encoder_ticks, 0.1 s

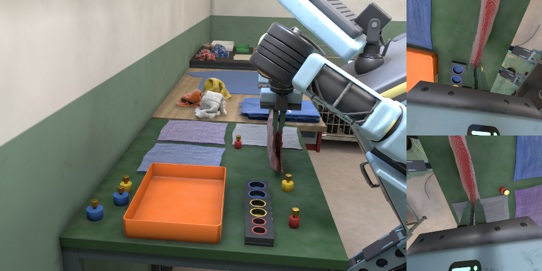R joints 117 67 -58 134 109 -106 157, 358 -274 157, 0 7 -100, 100 5 1, 6. L joints 153 7 -97 111 -62 74 12, 345 -53 157, 1 -6 -100, -100 -6 0, 4. Torso joints 336. Base. Camera 391 1072 530, 14 -93 -33, -99 -16 2
3374,2806,1383,3572,3287,839,3840,6,3788,2129,947,3310,1337,2888,2186,4,336,0,0,2048

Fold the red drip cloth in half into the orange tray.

3437,2806,1346,3559,3317,838,3839,7,3793,2132,966,3296,1350,2913,2180,0,336,0,0,2048
